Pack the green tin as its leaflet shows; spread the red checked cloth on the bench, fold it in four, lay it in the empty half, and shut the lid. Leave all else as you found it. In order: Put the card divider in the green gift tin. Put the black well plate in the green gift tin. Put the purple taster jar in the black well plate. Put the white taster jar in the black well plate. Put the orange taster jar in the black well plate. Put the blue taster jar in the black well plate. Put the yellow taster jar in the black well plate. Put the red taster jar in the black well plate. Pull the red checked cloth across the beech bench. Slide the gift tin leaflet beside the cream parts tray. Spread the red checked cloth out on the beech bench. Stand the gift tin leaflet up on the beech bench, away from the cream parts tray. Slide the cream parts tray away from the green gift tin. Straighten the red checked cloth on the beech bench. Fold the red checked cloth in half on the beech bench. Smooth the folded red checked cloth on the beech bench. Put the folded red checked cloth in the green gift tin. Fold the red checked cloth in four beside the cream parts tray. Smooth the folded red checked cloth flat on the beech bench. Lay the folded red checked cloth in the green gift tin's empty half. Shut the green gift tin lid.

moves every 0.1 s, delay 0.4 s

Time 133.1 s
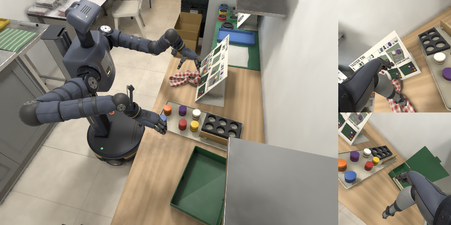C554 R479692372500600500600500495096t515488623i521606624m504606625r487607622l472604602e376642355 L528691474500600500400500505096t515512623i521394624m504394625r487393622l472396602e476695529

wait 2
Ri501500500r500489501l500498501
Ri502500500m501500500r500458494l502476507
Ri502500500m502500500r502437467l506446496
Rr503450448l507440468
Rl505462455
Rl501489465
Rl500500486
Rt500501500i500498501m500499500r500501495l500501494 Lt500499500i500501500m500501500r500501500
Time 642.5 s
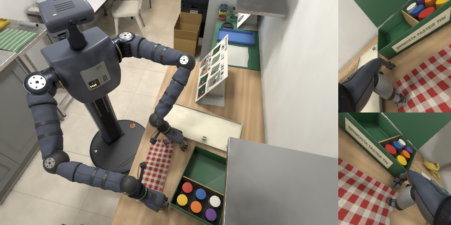C554 R485743302500600500596500471035t515521625i523572625m506572626r490540566l478540559e385686327 L507743373500600500405500530090t515506624i523401626m506401625r490459565l479461560e519651438

R447485493501502500500 L489497488500518500500
R447485493501502500500 L489499488500519500500
R446485493501502500500 L489499489500519500500e502504504
R446485494500502501500 L490498489499518500500e503508506
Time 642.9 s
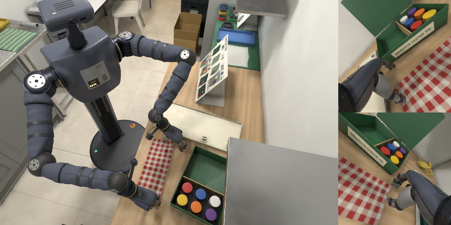C554 R474733301500600499595500469035t515522625i523572625m506572626r490540566l479539560e372682322 L504736370500600500411500545090t515506624i523401626m506400625r490460566l479461560e520645439

R447485494501503501500 L490498489499518500500e502504504
R447485493 L490498489500519500500
R447485492501502500500 L489498488500519500500
R449485493500502500500 L488499488499518500500
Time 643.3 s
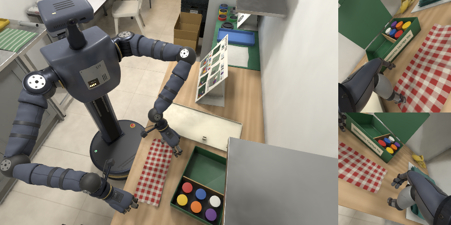C554 R451726298501600500594499465035t515522625i523572625m506572626r490540566l479539560e349677321 L500735365500600501427500568090t515506624i523401626m506400625r490460566l479461560e519644439

R459488495500502500500 L489499488499518500500
R472492497 L490498489500519500500
R486496499 L490498489500519501500
L490499488500518501500
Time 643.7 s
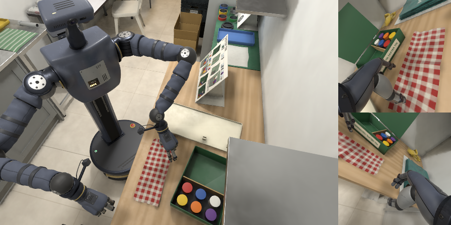C554 R428720295500600500593500462035t515522625i523572625m506572626r490540566l479539560e328669324 L495734360500600500448500586090t515506624i523401626m506400625r490460566l479461560e520644439

L490499488500518500500e497500494
R500500499 L490499488500518500500e498501496
L489499489500519501500e497501494
L489498489500519500500e495498491
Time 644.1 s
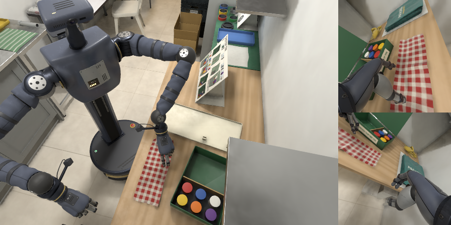C554 R415716293501600500592499460035t515522625i523572625m506572626r490540566l479539560e317663328 L490734355500600500474500596090t515506624i523401626m506400625r490460566l479461560e519642438

L489498489500518500500e494496490
L490499489500517500500e493496489
L493498490499514500500e495499492
L495498493499510500500e498504496
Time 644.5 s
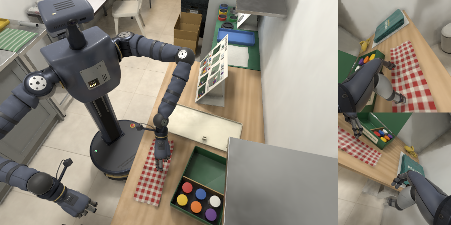C554 R415716293500600500592500460035t515522625i523572625m506572626r490540566l479539560e317663328 L486733350500600500501500600090t515506624i523401626m506400625r490460566l479461560e517642435

L497499497500505500500
L499500500500502500500
hold
hold
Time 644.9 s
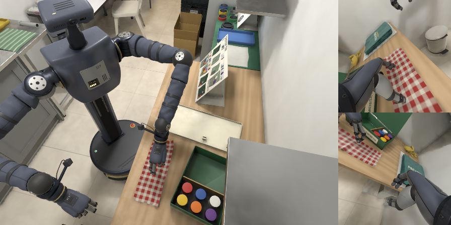C554 R415716293500600500592500460035t515522625i523572625m506572626r490540566l479539560e317663328 L482733345500600500525500597090t515506624i523401626m506400625r490460566l479461560e514641430

L500509500500499500500e501510500
L501518500500498500500e502520501
L502524500500497500500e501523499
L502526499500497500500e498520497
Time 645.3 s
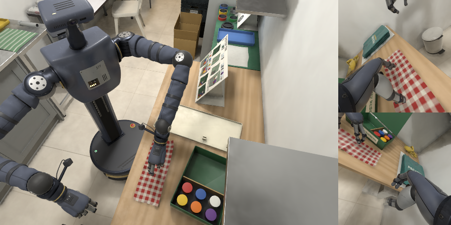C554 R415716293500600500592500460035t515522625i523572625m506572626r490540566l479539560e317663328 L481733344500600500530500595090t515506624i523401626m506400625r490460566l479461560e514642430

L500522499
L500515500500499500500
L500507500
L500502500
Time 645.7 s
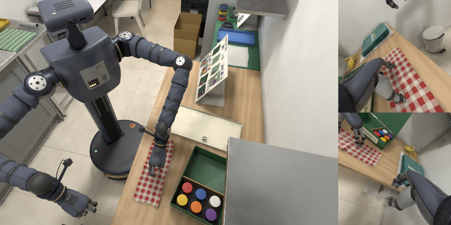C554 R415716293500600500592500460035t515522625i523572625m506572626r490540566l479539560e317663328 L481739344500600500527500596090t515506624i523401626m506400625r490460566l479461560e515648430

L500502501i501495498
Li501495497
Lt500494500i500498498m500505500
Li500500499m500506501
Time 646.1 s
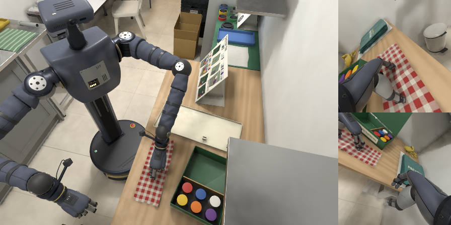C554 R415716293500600500592500460035t515522625i523572625m506572626r490540566l479539560e317663328 L481745344500600500525500597090t515506624i523401626m506401625r490460566l479461560e514653429

Lt500493501i500499499
Lt500493500m500505500
Lt500494500m500505500
Lm500505500
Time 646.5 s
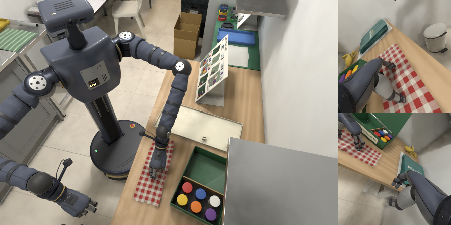C554 R415716293500600500592500460035t515522625i523572625m506572626r490540566l479539560e317663328 L482746344500600499525501597089t515505624i524401626m506401625r490460566l479461560e514654429

Lt500495500i500493498m500505500
Lt500495500m500505500
Lt500495500m500505500
Lt500495500m500505500
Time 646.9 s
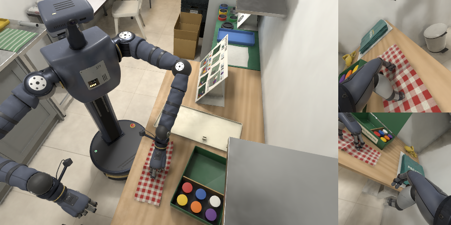C554 R415716293500600500592500460035t515522625i523572625m506572626r490540566l479539560e317663328 L481745344500600499525501597076t515496624i523403627m506407625r490460566l479461560e514654429

Lt500495500m500505500
Lt500495500m500505500
Lm500505500
Lt500496500m500505500
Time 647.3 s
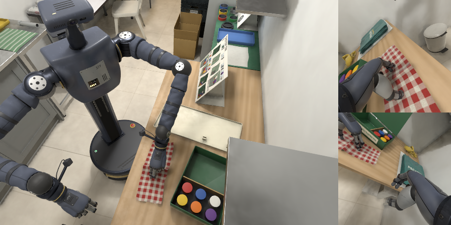C554 R415716293500600500592500460035t515522625i523572625m506572626r490540566l479539560e317663328 L481745344500600499525501597072t515492624i523398626m506411625r490460566l479461560e514654429

Lm500505500
Lt500496500m500505500
Lm500504500
Lt500502500m500504500
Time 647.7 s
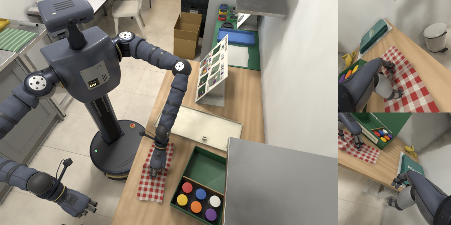C554 R415716293500600500592500460035t515522625i523572625m506572626r490540566l479539560e317663328 L482745344500600500525500597067t515489624i523398626m506416625r490460566l479461560e514653429

Lm500504500
Lm500504500
Lm500504500
Lm500504500
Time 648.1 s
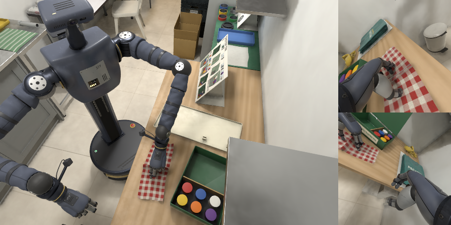C554 R415716293500600500592500460035t515522625i523572625m506572626r490540566l479539560e317663328 L482746344500600500525500597062t515487624i523398626m506421625r490460566l479461560e514653429

Lm500504500
Lm500504500
Lm500504500
Lm500504500
Lm500504500
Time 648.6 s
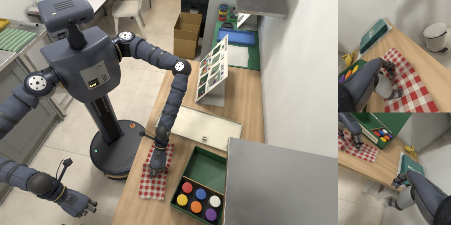C554 R415716293500600500592500460035t515522625i523572625m506572626r490540566l479539560e317663328 L481746344500600500525500597060t514488624i523398626m506426625r490460566l479461560e514653429

Lm500504500
Lm500504500
Lm500504500
Lm500504500
